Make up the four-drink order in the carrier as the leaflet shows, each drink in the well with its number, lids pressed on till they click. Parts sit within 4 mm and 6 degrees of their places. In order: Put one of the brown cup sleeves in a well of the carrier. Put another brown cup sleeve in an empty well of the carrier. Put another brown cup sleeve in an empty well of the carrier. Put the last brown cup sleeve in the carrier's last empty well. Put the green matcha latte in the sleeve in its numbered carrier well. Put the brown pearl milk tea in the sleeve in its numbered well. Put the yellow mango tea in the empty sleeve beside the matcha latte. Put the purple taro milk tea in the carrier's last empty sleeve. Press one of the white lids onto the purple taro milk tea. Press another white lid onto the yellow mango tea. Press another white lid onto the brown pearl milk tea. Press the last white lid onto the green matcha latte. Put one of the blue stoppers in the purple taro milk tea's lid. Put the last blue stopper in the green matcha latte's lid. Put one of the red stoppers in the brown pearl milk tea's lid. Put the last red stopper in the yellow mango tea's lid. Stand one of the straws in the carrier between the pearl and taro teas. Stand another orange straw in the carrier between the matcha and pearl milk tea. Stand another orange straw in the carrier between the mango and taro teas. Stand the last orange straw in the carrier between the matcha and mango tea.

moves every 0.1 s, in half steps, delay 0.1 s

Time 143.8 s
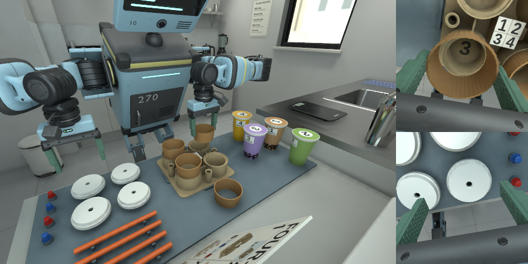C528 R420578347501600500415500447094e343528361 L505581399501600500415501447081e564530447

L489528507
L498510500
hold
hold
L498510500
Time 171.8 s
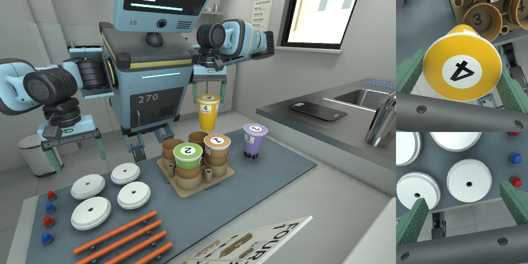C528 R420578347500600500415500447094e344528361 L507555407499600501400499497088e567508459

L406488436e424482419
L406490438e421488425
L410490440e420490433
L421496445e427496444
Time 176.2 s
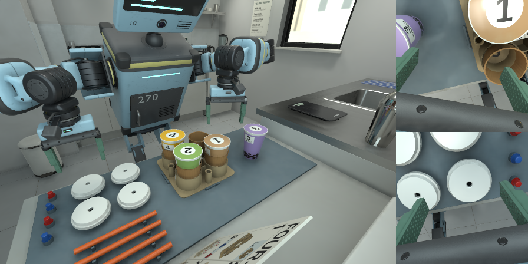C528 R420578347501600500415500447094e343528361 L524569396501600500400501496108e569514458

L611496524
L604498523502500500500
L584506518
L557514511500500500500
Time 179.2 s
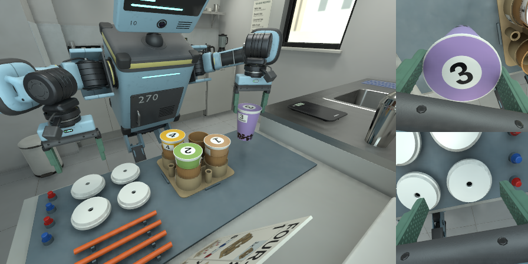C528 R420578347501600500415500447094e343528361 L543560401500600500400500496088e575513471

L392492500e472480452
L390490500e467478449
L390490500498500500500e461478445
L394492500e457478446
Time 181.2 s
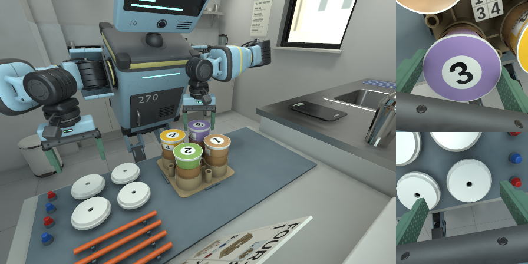C528 R420578347501600500415500447094e343528361 L501579401500600501400500496088e561515446

L500514500500500500509
hold
hold
hold
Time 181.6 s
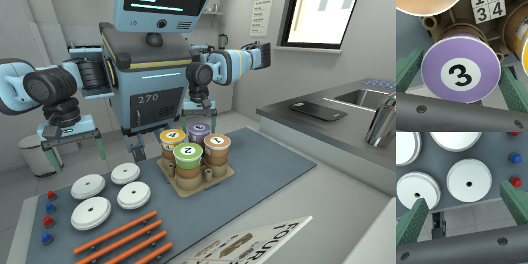C528 R420578347501600500415500447094e343528361 L501582401500600501400500496097e561517446

hold
R498484504500504500500 L502470502
R495472507500512500516 L504440504
R493480509500524500500 L513426513499498506500
R493500509500534500500 L524432522497496512500e533478553
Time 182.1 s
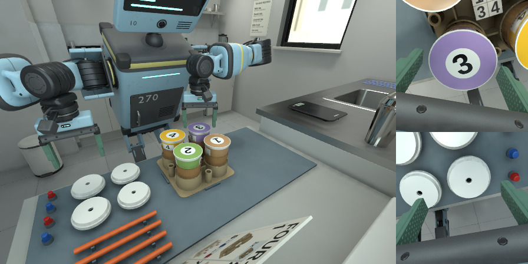C528 R419574348501600500412500453104e343528361 L502574401500600501400500496097e562514447

R495512511500538500500 L528450524492494523500e544496568
R493518511500538500500 L524468524489494531500e551514580
R493520511500538500500 L529474528489492535500e552530588
R493520513502538500500 L535472531489492537500e549538596
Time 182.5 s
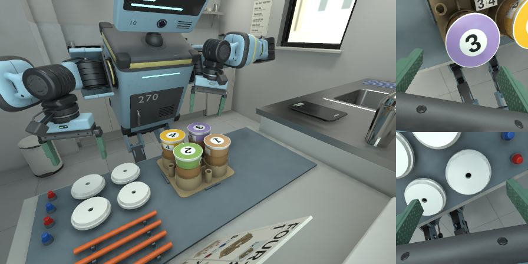C528 R417577350501600499402501479110e341528363 L507564406481598494402481492097e570513461

R493520511500538500500 L539470535489492537500e544540604
R493522509500538500500 L539470537489492535500e534536603
R493532511500530500500 L538470537489492535500e525536602
R493542509500522500500 L539466535489490537500e513532601
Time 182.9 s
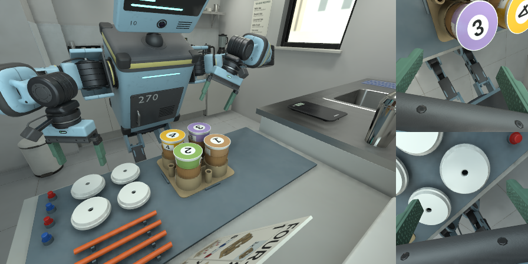C528 R416581352501600500400501504110e339530364 L514558413459590486410458489097e580521483

R495550507 L539470535491492537500
R498550504500504500500 L541468534489492535500
R500532502 L541468534489492535500
L541466534489492537500
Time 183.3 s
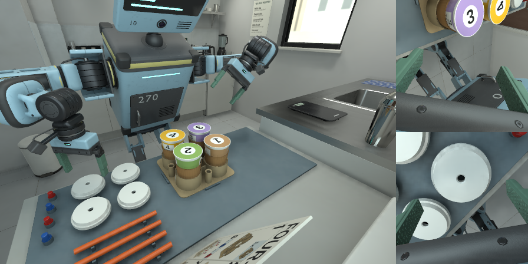C528 R415591353501600500401501514110e339532365 L523551420438575475425434488097e582528504

L537468533489492535500
L533472529491492529500
L520482516495496516500
L507494505499500506500
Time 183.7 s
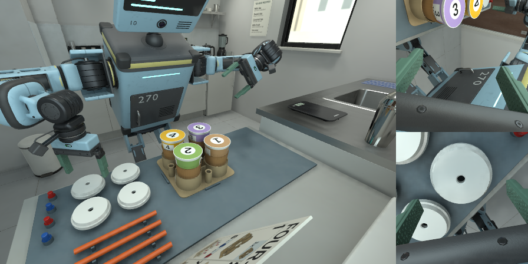C528 R415592354501600500401501514110e339532365 L532544427424554464446416489097e579532520

hold
hold
R500500500 L500500500
hold
R499514494
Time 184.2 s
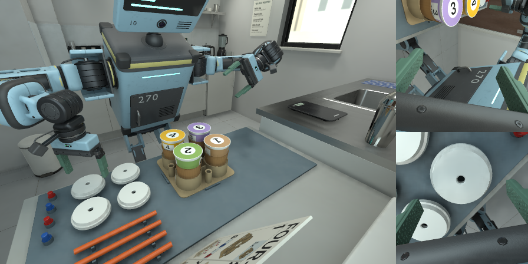C528 R415592353501600500401501514110e339532365 L532544428423553465447416490097e579532521

R497536486
R497550484
R497552490
R500540496
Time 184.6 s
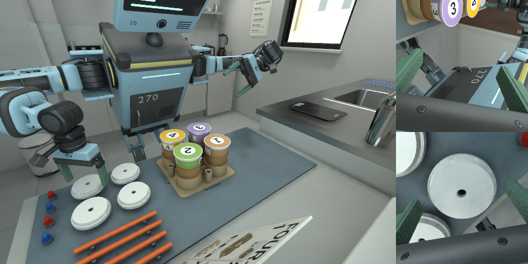C528 R415600351501600500401501514110e339534365 L532544428423553465447416490097e579532521

R500518500
R500504500
hold
R500500500500500500472
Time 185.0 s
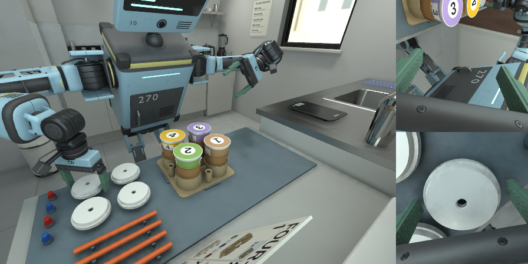C528 R415604351501600500401501514110e340535364 L532544428423553465447416490097e579532521

hold
hold
hold
hold
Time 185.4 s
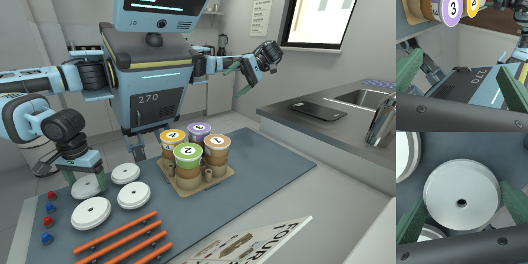C528 R415604351501600500401501514093e339535364 L532544428423553465447416490097e579532521

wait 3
R500470500
R502436500
R506410501
R513400507e507474493
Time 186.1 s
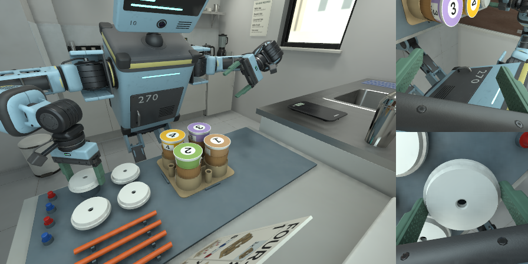C528 R415595351501600499401501514093e339534365 L532544428423553465447416490097e579532521

R534404519e528466477 Le500494502
R557420531e552464459
R578450543e577464447
R593472552e595460443
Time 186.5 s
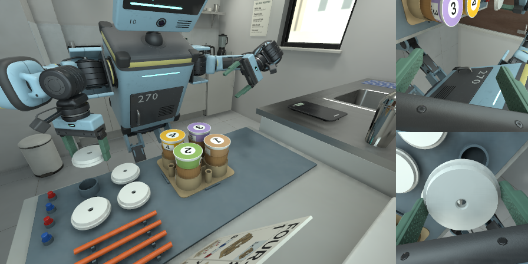C528 R424576356501600499401501514093e344527360 L532544428423553465447416490097e579531522

R597486555
R597490555
R597492555
R597494553e620470473
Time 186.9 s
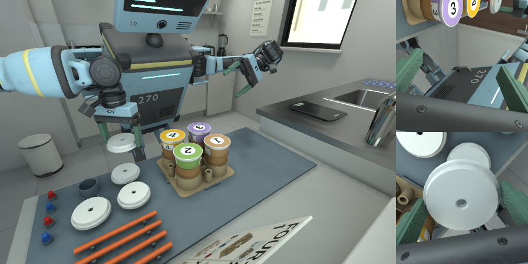C528 R445573368500600499401500514093e367519349 L532543428423553465447416490097e579532521

R597494555e625470485
R597494555e624472495
R597494555
R597494553
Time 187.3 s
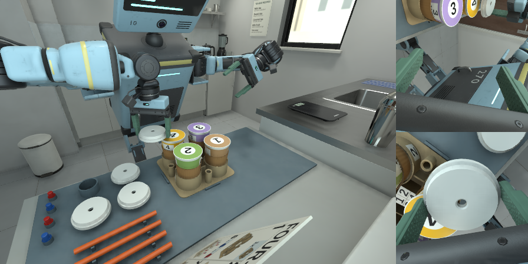C528 R463572378500600500401500514093e393513345 L532544428423553465447416490097e579532521

R597494555
R597492555
R597492553e608486538
R595494552
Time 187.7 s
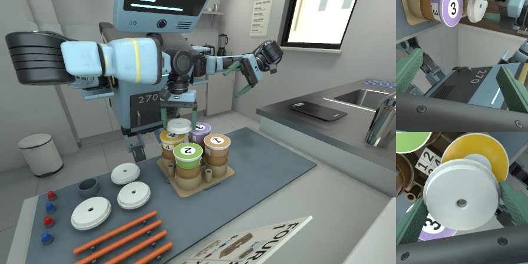C528 R487570392500600500401500514093e419511349 L532544427423553465447416490097e579532521

R576502541
R553510529
R527508514
hold
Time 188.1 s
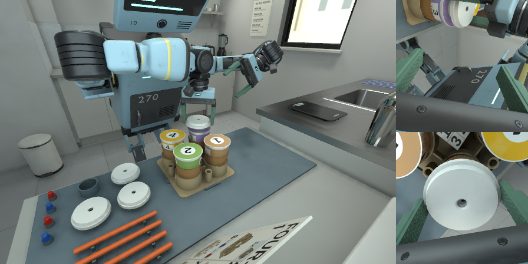C528 R501571400500600500401500514093e436510356 L532544428423553465447416490097e579532521

hold
hold
R498510502
R498520504
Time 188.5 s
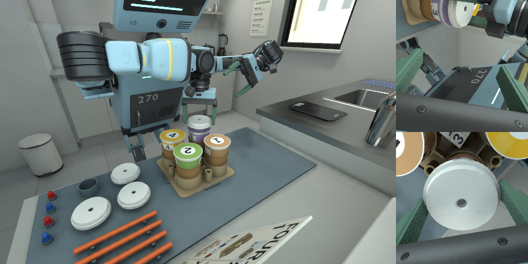C528 R502571400501600500401501514093e437511357 L532544428423553465447416490097e579532521

R498524504
R500522502
R500518500
R500514500
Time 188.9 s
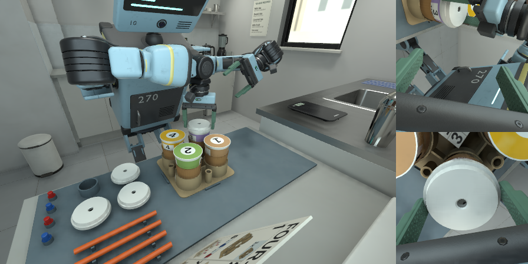C528 R501575400501600500401501514093e438513357 L532544428423553465447416490097e579532521

R500508500
R500504500
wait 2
R500510500
R500516500
R500520500
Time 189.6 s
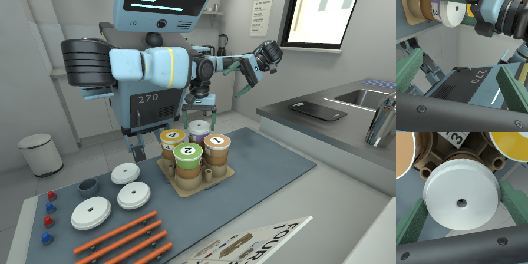C528 R501577400501600500401501514093e438514356 L532544428423553465447416490097e579532521

R500524500
hold
hold
R500512500
R500502498
